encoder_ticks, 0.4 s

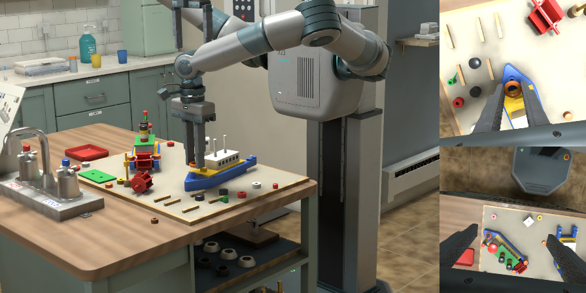R joints 140 48 -96 126 136 -97 78, 364 -219 341, 0 0 -100, 0 100 0, 128. L joints 113 19 -119 94 -68 69 63, 625 77 85, 0 0 -100, -4 -100 0, 31. Torso joints 627. Base. Camera 1737 1392 611, -65 -71 -27, -73 68 -3
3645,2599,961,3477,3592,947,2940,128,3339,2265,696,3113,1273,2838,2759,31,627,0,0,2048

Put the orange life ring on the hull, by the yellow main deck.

3645,2599,961,3477,3592,947,2940,128,3329,2262,694,3100,1269,2836,2752,0,627,0,0,2048
